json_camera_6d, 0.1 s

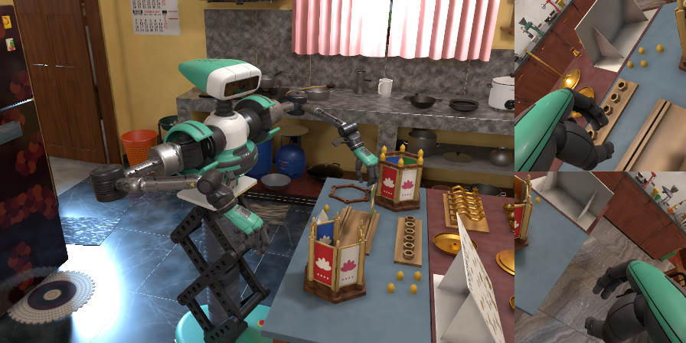R -18 211 1260, 1 92 40, 95 11 -28, 34, tips 15 22 124, 24 71 125, 6 71 125, -10 40 66, -21 39 60. L 437 40 1847, 4 92 38, -68 -25 69, 24, tips 15 -27 124, 23 -66 125, 7 -66 125, -10 -40 66, -22 -39 59. Base. Camera 1031, -2 -92 -40
{"right": {"position": [-0.018, 0.211, 1.260], "rotation": [0.304, -0.387, 0.870, 0.952, 0.111, -0.284], "gripper": 0.034, "thumb": [0.015, 0.022, 0.124], "index": [0.024, 0.071, 0.125], "middle": [0.006, 0.071, 0.125], "ring": [-0.010, 0.040, 0.066], "little": [-0.021, 0.039, 0.060]}, "left": {"position": [0.437, 0.040, 1.847], "rotation": [-0.730, 0.292, -0.618, -0.682, -0.253, 0.686], "gripper": 0.024, "thumb": [0.015, -0.027, 0.124], "index": [0.023, -0.066, 0.125], "middle": [0.007, -0.066, 0.125], "ring": [-0.010, -0.040, 0.066], "little": [-0.022, -0.039, 0.059]}, "base": [0.000, 0.000, 0.000]}

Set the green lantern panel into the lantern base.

{"right": {"position": [-0.018, 0.211, 1.261], "rotation": [0.304, -0.386, 0.871, 0.952, 0.112, -0.284], "gripper": 0.035, "thumb": [0.015, 0.022, 0.124], "index": [0.024, 0.071, 0.125], "middle": [0.006, 0.072, 0.125], "ring": [-0.010, 0.040, 0.066], "little": [-0.021, 0.039, 0.059]}, "left": {"position": [0.465, 0.027, 1.891], "rotation": [-0.607, 0.335, -0.721, -0.793, -0.202, 0.574], "gripper": 0.024, "thumb": [0.015, -0.027, 0.124], "index": [0.023, -0.066, 0.125], "middle": [0.007, -0.066, 0.125], "ring": [-0.010, -0.041, 0.066], "little": [-0.021, -0.039, 0.059]}, "base": [0.000, 0.000, 0.000]}
